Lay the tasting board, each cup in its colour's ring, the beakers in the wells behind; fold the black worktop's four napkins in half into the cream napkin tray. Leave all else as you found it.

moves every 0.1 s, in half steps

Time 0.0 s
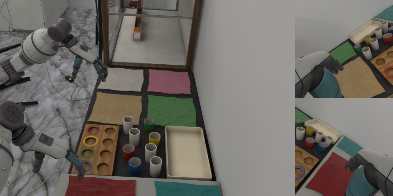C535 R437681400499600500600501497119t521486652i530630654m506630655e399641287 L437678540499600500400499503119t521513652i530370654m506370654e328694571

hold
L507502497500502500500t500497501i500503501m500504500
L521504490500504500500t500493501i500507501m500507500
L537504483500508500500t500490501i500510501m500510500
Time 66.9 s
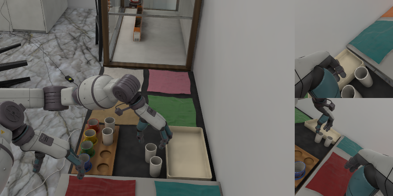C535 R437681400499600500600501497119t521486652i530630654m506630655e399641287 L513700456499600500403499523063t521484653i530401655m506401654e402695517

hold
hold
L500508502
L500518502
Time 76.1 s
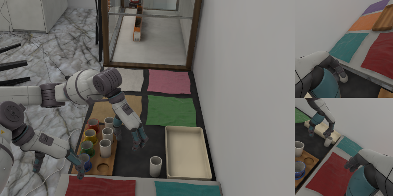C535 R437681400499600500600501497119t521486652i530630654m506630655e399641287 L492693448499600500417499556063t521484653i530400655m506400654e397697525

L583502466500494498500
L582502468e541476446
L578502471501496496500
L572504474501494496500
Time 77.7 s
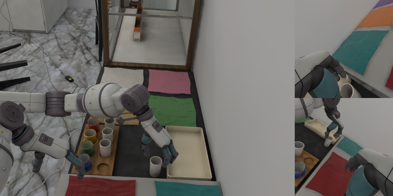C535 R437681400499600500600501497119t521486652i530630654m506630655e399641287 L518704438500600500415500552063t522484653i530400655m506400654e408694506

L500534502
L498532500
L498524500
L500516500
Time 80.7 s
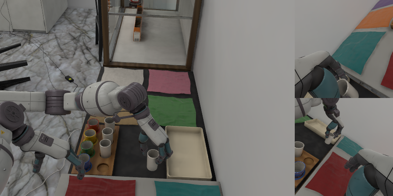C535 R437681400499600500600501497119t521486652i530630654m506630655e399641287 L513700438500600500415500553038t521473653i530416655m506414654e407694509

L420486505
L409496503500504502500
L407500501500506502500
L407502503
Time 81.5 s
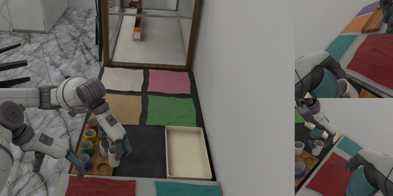C535 R437681400499600500600501497119t521486652i530630654m506630655e399641287 L476699440501600500419501558038t522474653i530416655m506414654e391703529

L433510502501504504500
L449518501
L472522501
L488522500
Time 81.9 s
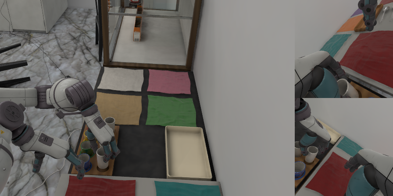C535 R437681400499600500600501497119t521486652i530630654m506630655e399641287 L465703440500600500420500559038t522474653i530416655m506414654e385706533

hold
L500504500
hold
Lt503490499m499502499
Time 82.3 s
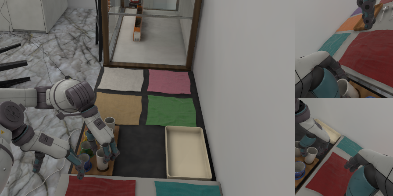C535 R437681400499600500600501497119t521486652i530630654m506630655e399641287 L465704440500600500420500559038t522474653i530416655m506414654e385707534

hold
L500504500
L500510498
L500514500
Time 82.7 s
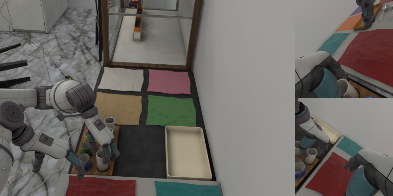C535 R437681400499600500600501497119t521486652i530630654m506630655e399641287 L465706440500600500420499559038t523474653i530416655m505415654e385707534

L500514500
L500514500
L500512500
L500506500t500489499
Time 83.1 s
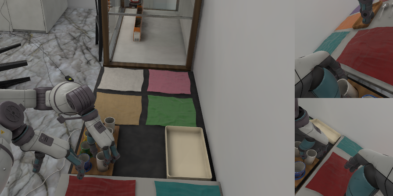C535 R437681400499600500600501497119t521486652i530630654m506630655e399641287 L465708440500600500420499559038t523474653i530416655m505415654e383708534

hold
hold
hold
L500500500t501492499i499506499
Lt500497500i500502500m500501500
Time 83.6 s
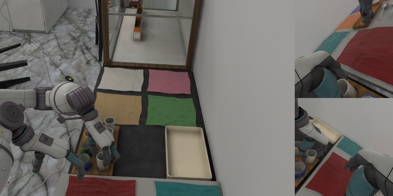C535 R437681400499600500600501497119t521486652i530630654m506630655e399641287 L465708440500600500420499559038t522474654i530415655m505414654e383709534

Lt500501500i500499500m500499500
hold
Lt500501500i500499500m500499500
Li500499500m500499500
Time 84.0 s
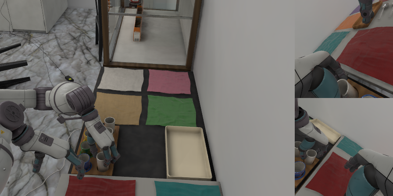C535 R437681400499600500600501497119t521486652i530630654m506630655e399641287 L465708440500600500420499559042t522476654i530414655m505413654e383709534

Lt500503500i500497500m500497500
Lt500505500i500492500m500493500
Lt500507499i500490499m500490500
Lt500506499i500491499m501491500
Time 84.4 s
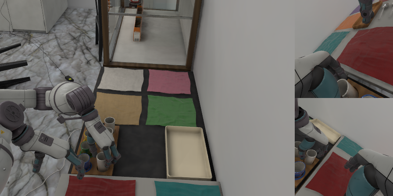C535 R437681400499600500600501497119t521486652i530630654m506630655e399641287 L465708440500600500420499559054t521480654i530406655m505406654e383709534

Li500495500
Lt500501500
hold
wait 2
L500488500
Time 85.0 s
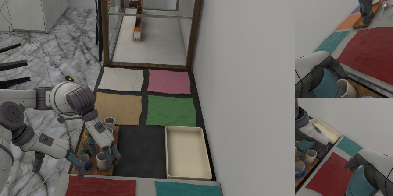C535 R437681400499600500600501497119t521486652i530630654m506630655e399641287 L465708440500600500420499559062t521483653i530401655m506401654e383709534

L500476500
L500462500
L500456500
L500454500
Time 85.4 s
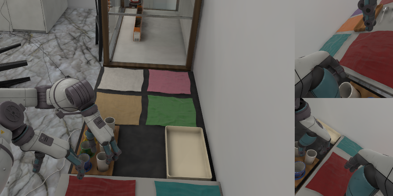C535 R437681400499600500600501497119t521486652i530630654m506630655e399641287 L465703440500600500420499559062t521483653i530401655m506401654e386705533

L500460500
L500478500
L500492500
hold
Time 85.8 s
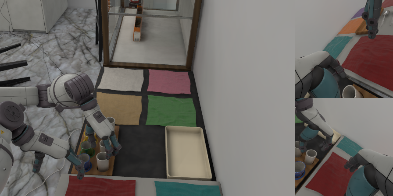C535 R437681400499600500600501497119t521486652i530630654m506630655e399641287 L465696440500600500420499559062t521483653i530401655m506401654e388703532

hold
R500494500e505516503 L500496500
R498482500e510536508 L500482500500500498500e497490496
R498468500e513542514 L500466500e496478491
